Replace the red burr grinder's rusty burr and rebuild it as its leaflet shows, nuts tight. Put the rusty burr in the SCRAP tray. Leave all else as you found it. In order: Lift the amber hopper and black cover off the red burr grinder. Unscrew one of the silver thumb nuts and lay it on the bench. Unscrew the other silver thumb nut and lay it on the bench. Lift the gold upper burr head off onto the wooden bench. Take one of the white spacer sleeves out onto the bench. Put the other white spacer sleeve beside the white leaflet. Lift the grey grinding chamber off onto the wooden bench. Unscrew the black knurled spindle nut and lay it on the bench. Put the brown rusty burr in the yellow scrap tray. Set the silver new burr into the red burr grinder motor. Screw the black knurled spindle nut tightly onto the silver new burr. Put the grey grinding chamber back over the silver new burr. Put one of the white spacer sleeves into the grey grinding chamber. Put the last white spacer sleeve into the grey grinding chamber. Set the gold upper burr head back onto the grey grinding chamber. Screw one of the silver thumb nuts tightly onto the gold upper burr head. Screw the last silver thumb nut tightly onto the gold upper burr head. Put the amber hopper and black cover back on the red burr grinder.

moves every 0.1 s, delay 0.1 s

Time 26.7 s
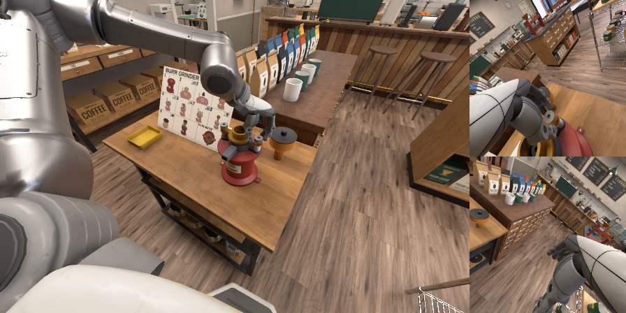C545 R625524268500600500542500591104t509490633i525612635m507613635r489613631e640519176 L518583352500600500412500453030t515472634i525426636m507427635r489456571e413507341 E525545

hold
Lt500498500i500503499m500501500
Lt501495500i500507499m500505500
Li500506500
Lt501496500i500499500m500505500
Lt501497500m499500500
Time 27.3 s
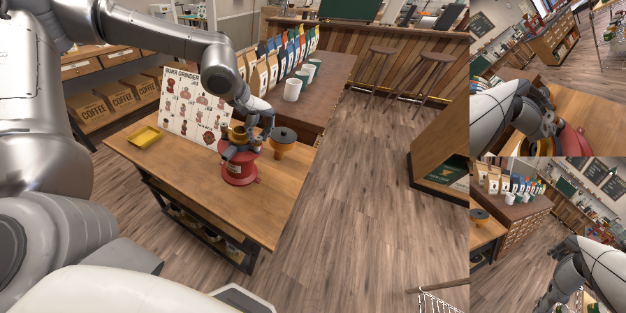C545 R625525268500600500542500591104t509490633i525612635m507613635r489613631e640519176 L518583353500600500412500453022t516468634i526429636m507431636r489456571e412507341 E525545

Lt500495499i499505499m500503499
Lt501485496i499511498m500508497r500500497
Lt502481493i499514496m500512495
L499500499500498500500t502478492i498514496m499512495r500500497
L499500498500487500500t502477491i498514496m499512495r500500497
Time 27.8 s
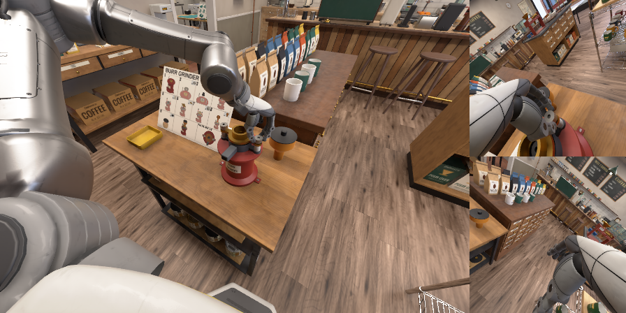C545 R625525268500600500542500591104t509490633i525612635m507613635r489613631e640519176 L518583353500600500412500453018t516465634i526431636m507432635r489456569e412507341 E525545

L499499498500473500500t502473489i497516495m499513494r500500497
L500499498500460501500t503471488i497518494m500513494r500500497
L501499498500452501500t503470487i496519493m500514494r500499497e548477505
L501499499501447500500t503470487r500499497
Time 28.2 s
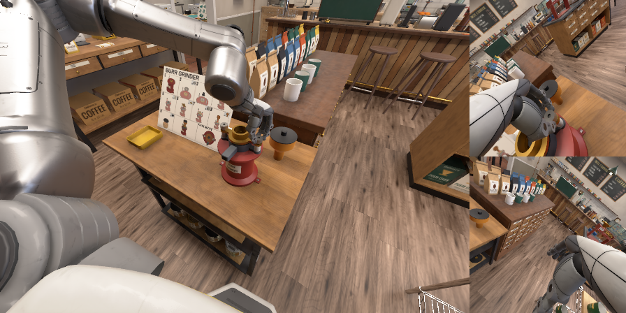C545 R625524268500600500542500591104t509490633i525612635m507613635r489613631e640519176 L518583352500600499435499424016t516464633i527431636m506433634r489456565e420502342 E525545

L501499499501444501500t503470487r500499497e566483505
L501499500501443501500t503469486m500512494
L501499500501442501500t503469486r500499498
L501499501500442501500t503468486e555503502
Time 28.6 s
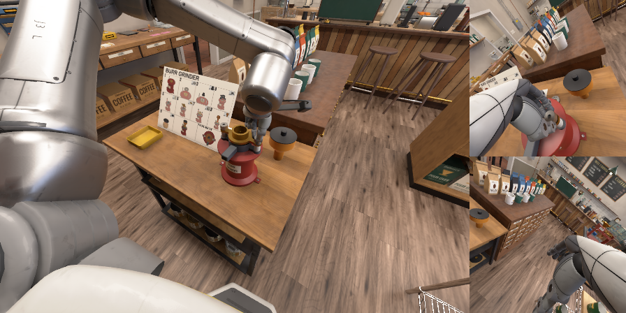C545 R625525268500600500542500591104t509490633i525612635m507613635r489613631e640519176 L518583352501600499512499401016t516465634i525431635m507434634r489455562e444495344 E525545

L500499501500443502500t503469486r500499499
L500499501500442501500t503468486
L499500502500441500500t503468486e527512503
L498499502500442500500t503468486e521505499
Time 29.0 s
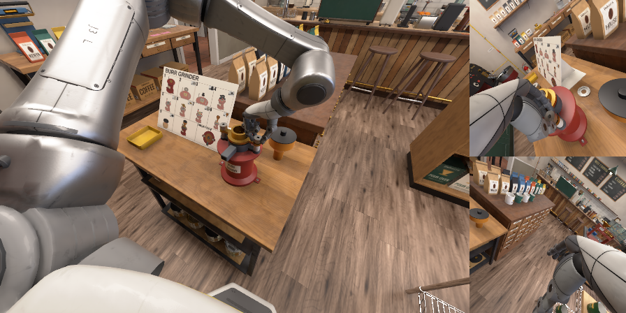C545 R625525268500600500542500591104t509490633i525612635m507613635r489613631e639519176 L518583352500600500583500445017t516465634i526432635m507433635r489454560e462498345 E525545

L498499502500443500500t503468486
L498499502500442500500t503468486m499512495e500515508
L497499502500442499500t503468486
L497499502500443500500t503468486
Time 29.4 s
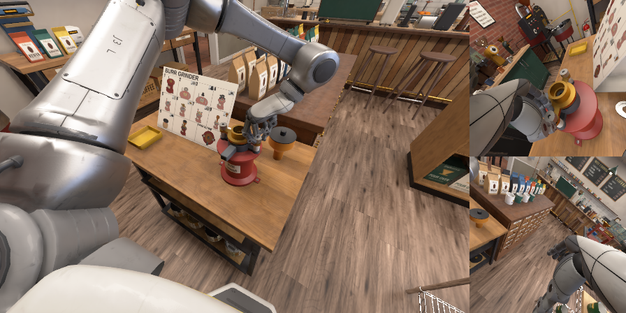C545 R624525268500600500542500591104t509490633i525612635m507613635r489613631e639519176 L518583353500600500596500528017t516466634i525432635m507434634r489454560e467502346 E525545

L496499501500442500500t503468486
L496499501500442499500t503468486
L496499500500442499500t503468486
L496499500500442499500t502468486
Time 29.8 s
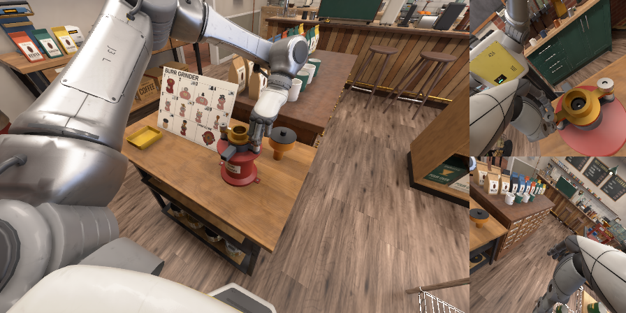C545 R624525268500600500542500591104t509490633i525612635m507613635r489613631e639519176 L518583353500600501540500591017t516466634i525432635m507433635r489454560e456507350 E525545

L496499500499442499500t502468486
L496499499499442499500t502468486e450493490
L496499499500443499500t502468486e452488485
L496499499500443499500t502468486e454486482
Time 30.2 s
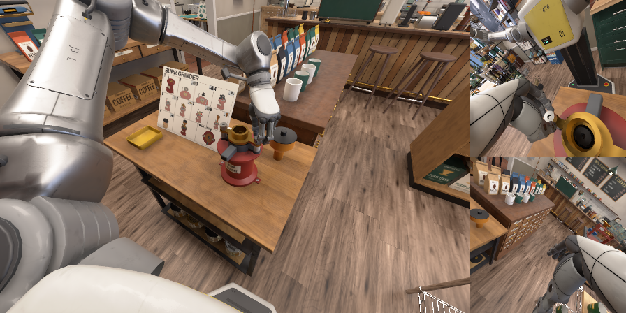C545 R625525268500600500542500591104t509490633i525612635m507613635r489613631e640519176 L518583353499600500456499590017t516465634i525432635m507433635r489454560e436505348 E525545

L496499498500443499500t502468486e459488481
L497499498500450498500t502469486e468493484
L497499498500461498500t502469487e479495488
L498499498500477499500t502469487
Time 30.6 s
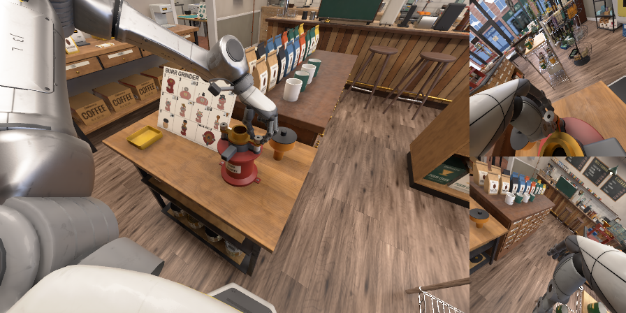C545 R625525268500600500542500591104t509490633i525612635m507613635r489613631e640519176 L518583353499600500404499529016t516465633i525432635m507433635r489454560e419499340 E525545

Lt502469487
Lt502469487
Lt501469487
Lt501473489i498516495m500511495
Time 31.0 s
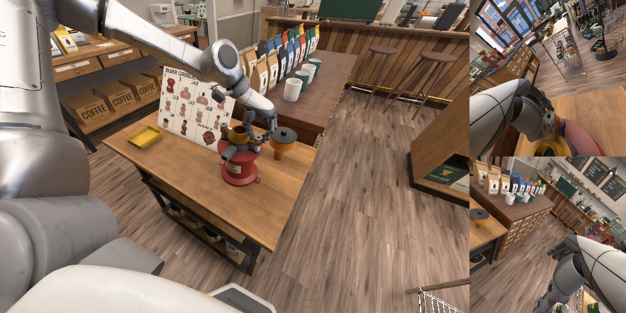C545 R625525268500600500542500591104t509490633i525612635m507613635r489613631e640519176 L518583353500600500400500510016t516465633i525432635m507433635r489454560e417497338 E525545

Lt500489496i499507498m500505498
Lt500501500i499500500m499500500
Li499499500m500499500
L498499498501502500500
L498498499501511500500t500500499i500499500m501499500
L499496500500524500500t500502500i500498500m500499500
